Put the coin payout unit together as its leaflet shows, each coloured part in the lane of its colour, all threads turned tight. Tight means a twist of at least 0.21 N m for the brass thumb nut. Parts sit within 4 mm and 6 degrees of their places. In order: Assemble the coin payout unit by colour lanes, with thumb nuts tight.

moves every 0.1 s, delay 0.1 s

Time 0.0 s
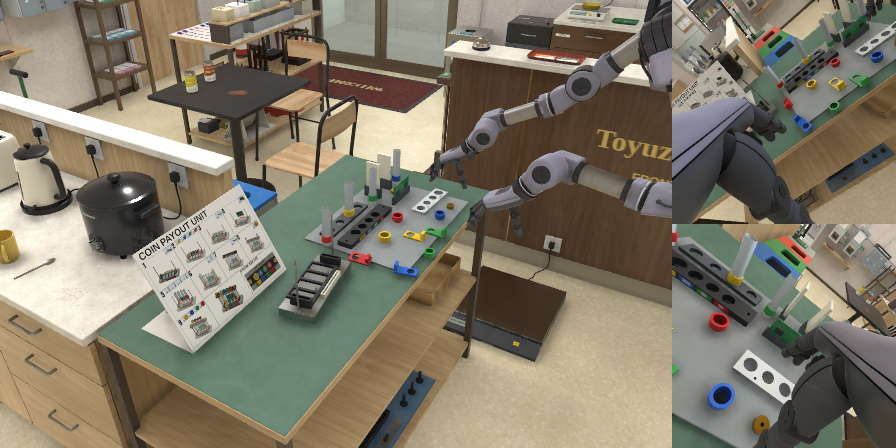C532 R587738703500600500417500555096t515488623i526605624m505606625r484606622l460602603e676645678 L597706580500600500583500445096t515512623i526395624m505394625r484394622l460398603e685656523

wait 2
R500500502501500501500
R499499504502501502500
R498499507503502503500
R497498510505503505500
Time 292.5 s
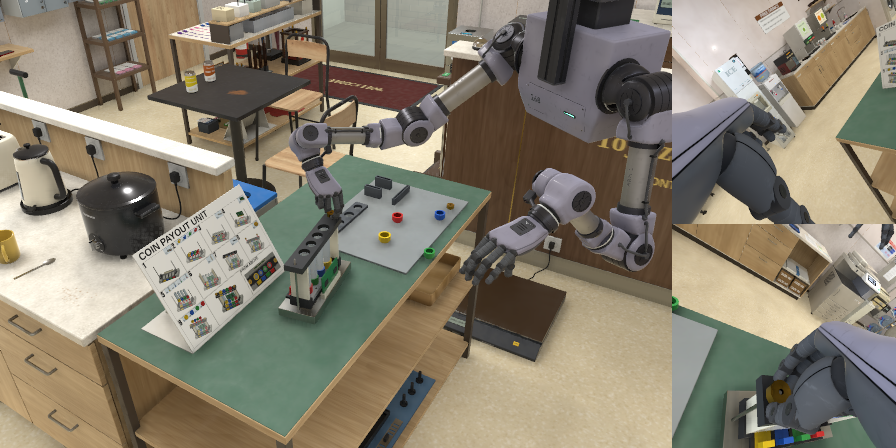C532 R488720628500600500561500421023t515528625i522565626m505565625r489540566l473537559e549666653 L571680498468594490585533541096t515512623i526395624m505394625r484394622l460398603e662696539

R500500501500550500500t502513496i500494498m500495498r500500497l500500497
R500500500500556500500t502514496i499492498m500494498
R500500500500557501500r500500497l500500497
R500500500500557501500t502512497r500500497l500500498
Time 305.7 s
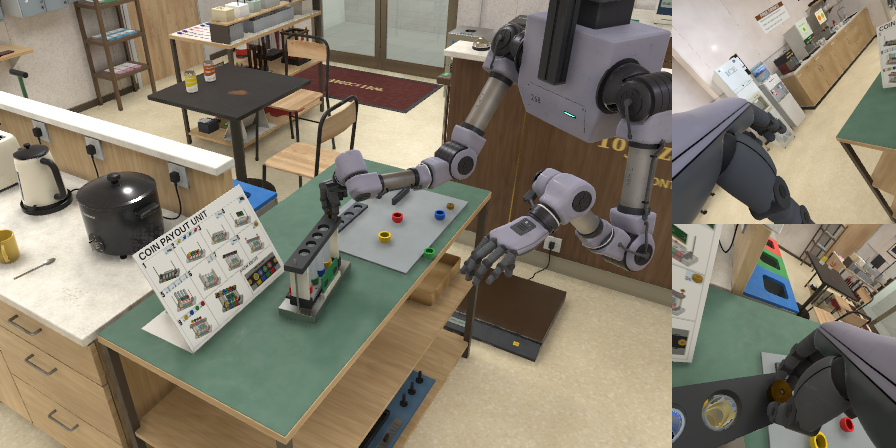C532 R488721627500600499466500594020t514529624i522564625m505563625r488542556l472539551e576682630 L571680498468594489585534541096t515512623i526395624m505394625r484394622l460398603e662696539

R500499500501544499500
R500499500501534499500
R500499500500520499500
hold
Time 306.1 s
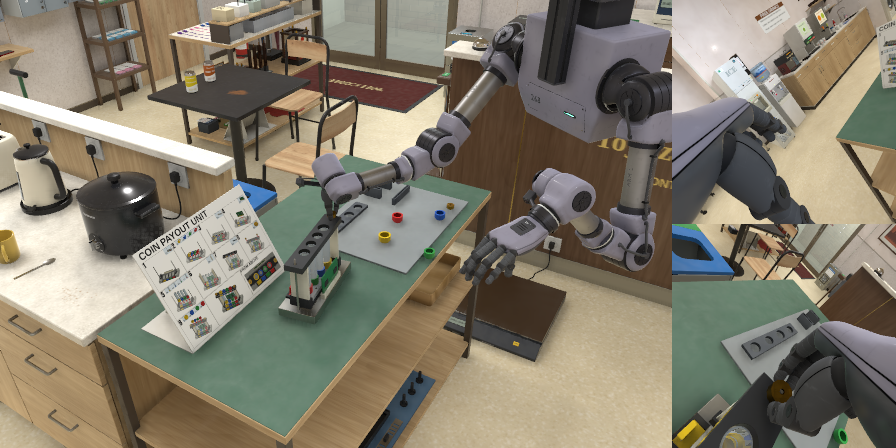C532 R488721628499600501521500598020t514529624i522564625m505563625r488542556l472539551e562670626 L571680498468594489585534541096t515512623i526395624m505394625r484394622l460398603e662696539

hold
Rt503512497i500494498m500496498r500501500l500501500
Rt502507498i500496499m500498499
Rt501502500i500499500m500499500r500500499
Rt499500500i500499500m500500501r500499500l500499500
Rt500499500i500501500m500501500
hold
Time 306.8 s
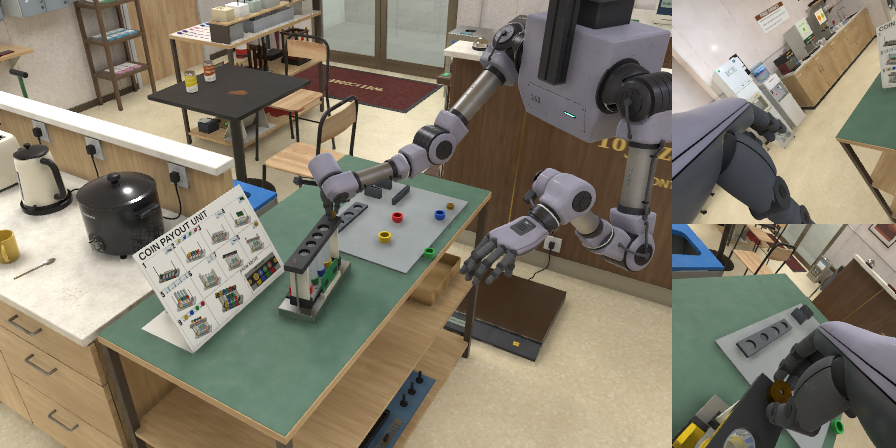C532 R488721628500600500524500597022t514527624i522565626m505564625r488543556l472540551e560668626 L571680498468594490585533541096t515512623i526395624m505394625r484394622l460398603e662696539

Rt500499500i500501500m500501500
Rt500497500i500503500m500503500
Rt500494500i501506500m500507500r500499503l500499502
Rt501493500i501508500m500509500r500499505l500499504
Rr500498506l500499506
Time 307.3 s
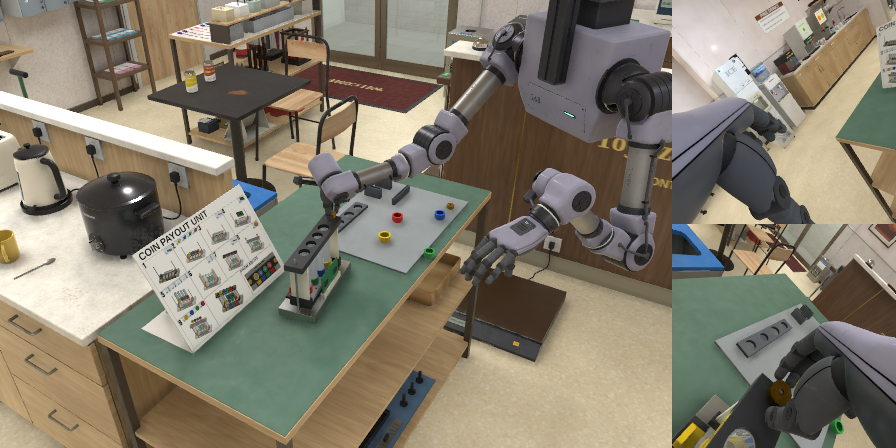C532 R488721628500600500524500597033t514522624i523571626m505570625r488541558l473539552e560668626 L571680498468594490585533541096t515512623i526395624m505394625r484394622l460398603e662696539

Rr500499506
Rr500499505l500499504
Rr500500503
hold
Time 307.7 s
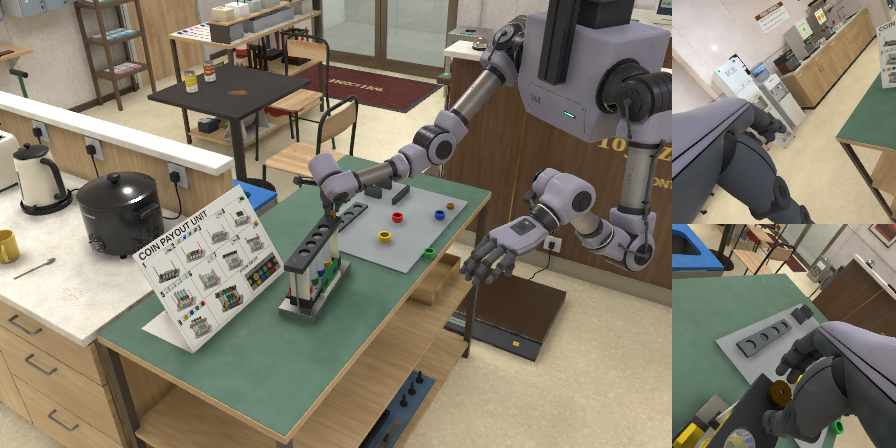C532 R488721628500600500524500597041t515519624i523575626m505575625r489540565l473537558e560668626 L571680498468594490585533541096t515512623i526395624m505394625r484394622l460398603e662696539

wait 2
R500500500500499500500
R500499500500491500500
R500500500500481500500
R501501500500470500500
R501501500500464500500
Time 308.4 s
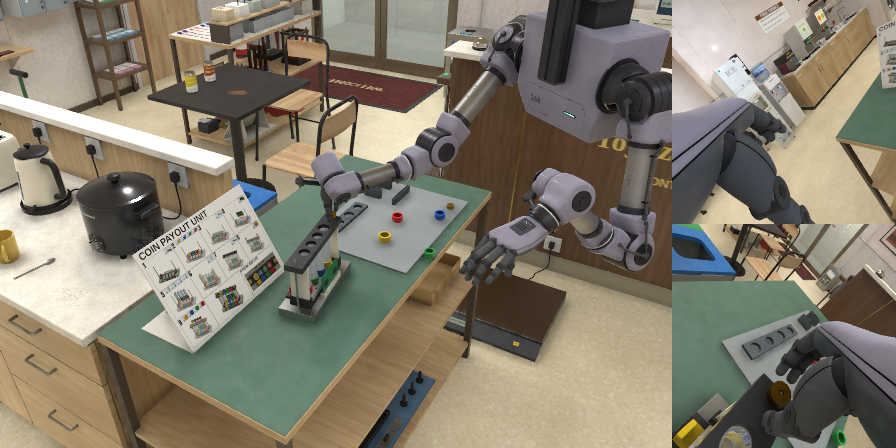C532 R488720627500600500511500599041t515519624i523575626m505575625r489540566l473537559e563671626 L571680498468594490585533541096t515512623i526395624m505394625r484394622l460398603e662696539

R500500500500461500500
R500500501500460500500
R500500501500466501500
R501498500500474501500
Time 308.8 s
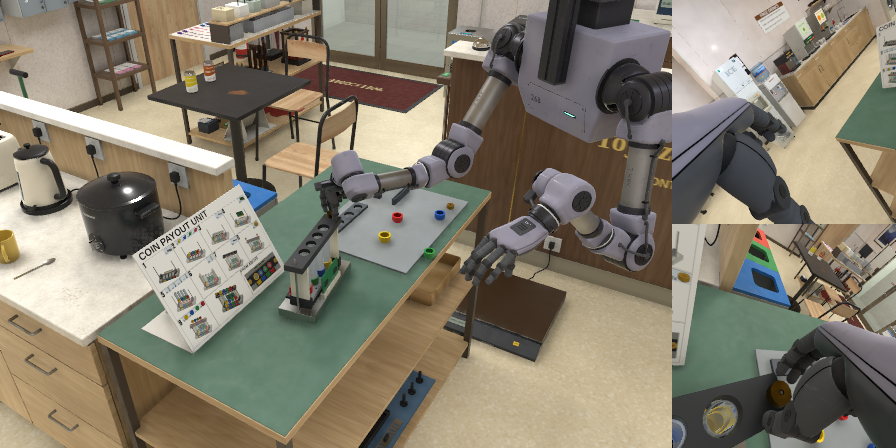C532 R488720627501600500459500591041t515519624i523575626m505575625r489540566l473537559e575682630 L571680498468594490585533541096t515512623i526395624m505394625r484394622l460398603e662696539

R500488499500485500500
R501479501
R511477511
R522482520
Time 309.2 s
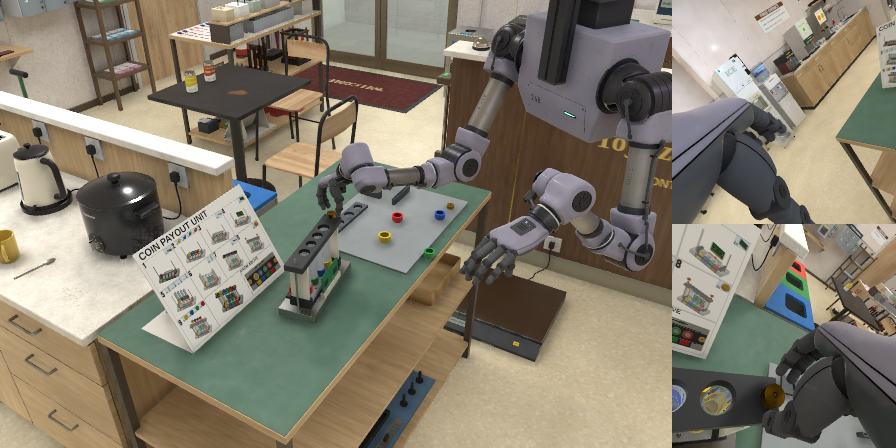C532 R488716628501600500438500578041t515519624i523575626m505575625r489540566l473537559e580685632 L571680498468594490585533541096t515512623i526395624m505394625r484394622l460398603e662696539

R527489524
R523493521
R514496513
hold
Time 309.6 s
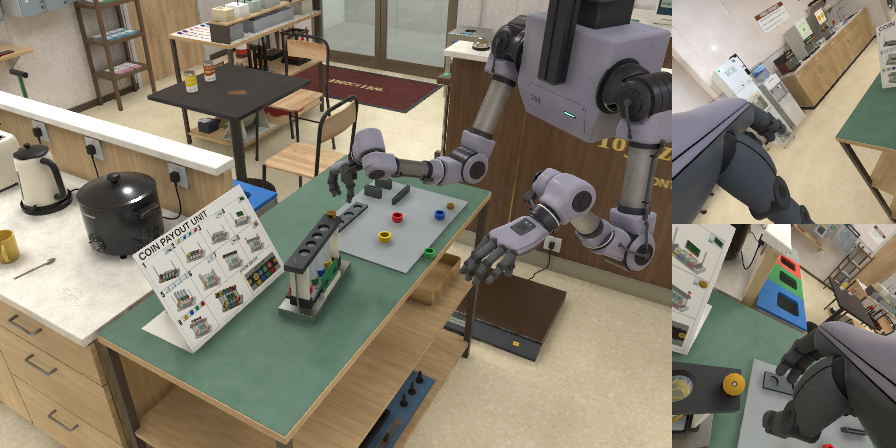C532 R498710636500600500438500578041t515519624i523575626m505575625r489540566l473537559e587690636 L571680498468594490585533541096t515512623i526395624m505394625r484394622l460398603e662696539

hold
hold
B499500499
B491499493
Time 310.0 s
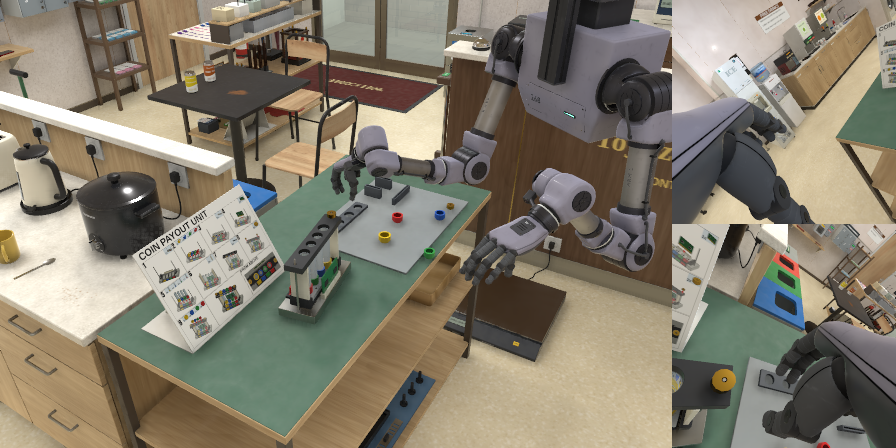C532 R499710637501600500438500578041t515519624i523575626m505575625r489540566l473537559e588690637 L571680498468594490585533541096t515512623i526395624m505394625r484394622l460398603e662696539

B477499481
R502501502 B461499468
B449499459
B443499454
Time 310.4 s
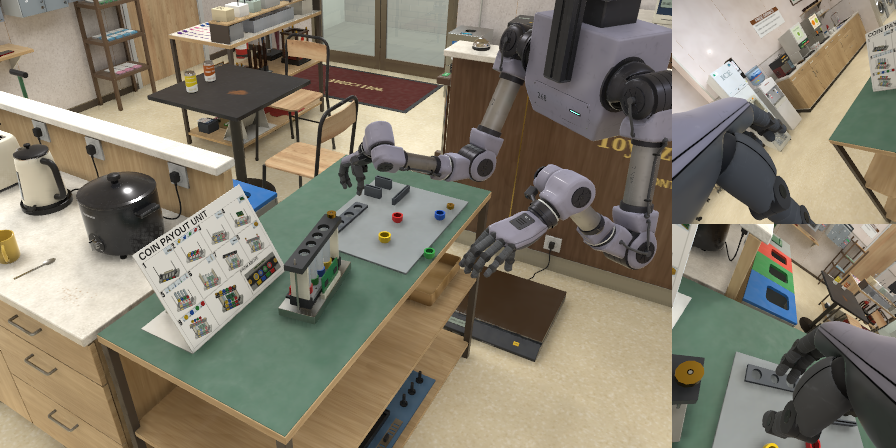C532 R507710648501600500442500581041t515519624i523575626m505575625r489540566l473537559e597690644 L572680505468594491587533537096t515512623i526395624m505394625r484394622l460398603e666696542

B444499455
B449500459
B461500469
B479500483
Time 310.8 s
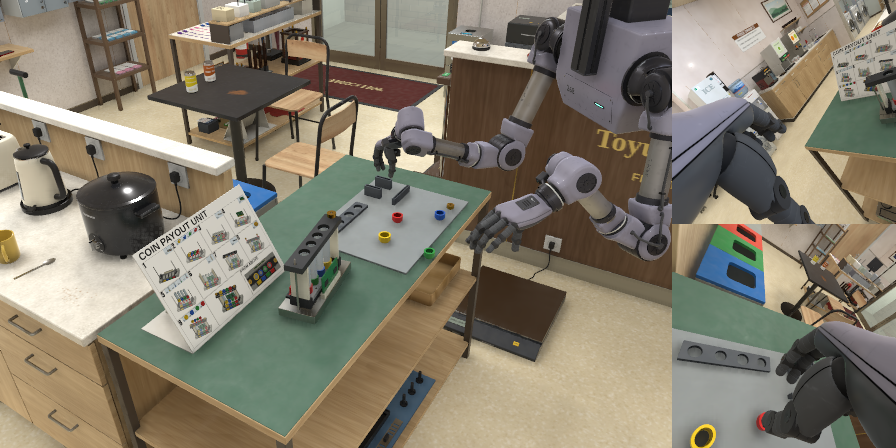C532 R534710675501600500453500588041t515519624i523575626m505575625r489540566l473537559e622690659 L581680525467594495591533526096t515512623i526395624m505394625r484394622l460398603e677696550

hold
hold
hold
hold
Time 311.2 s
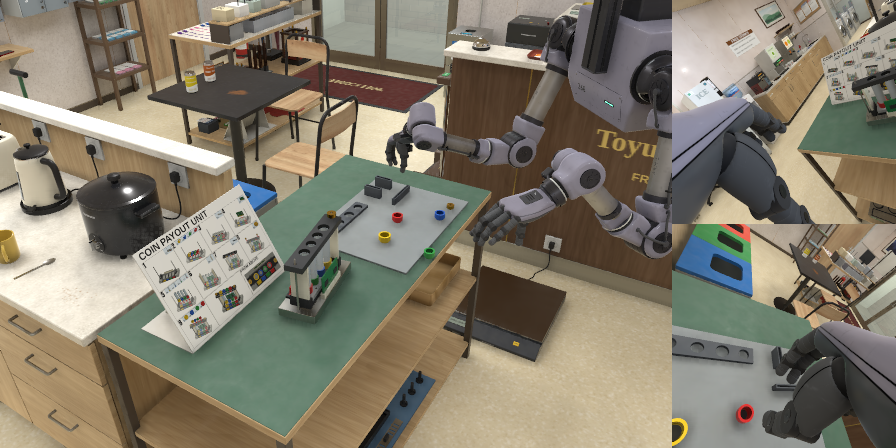C532 R541710680500600500455500589041t515519624i523575626m505575625r489540566l473537559e628690662 L583680529466594496591533523096t515512623i526395624m505394625r484394622l460398603e680696551

hold
hold
R510504506
R521508512
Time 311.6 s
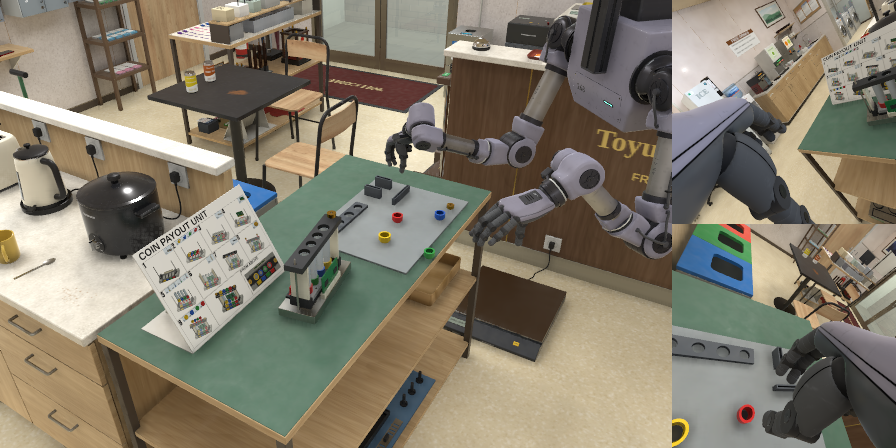C532 R541710680501600500455500589041t515519624i523575626m505575625r489540566l473537559e628690662 L582680529466594496591533523096t515512623i526395624m505394625r484394622l460398603e680696551

R532514519
R537515521
R541516524
R543517525
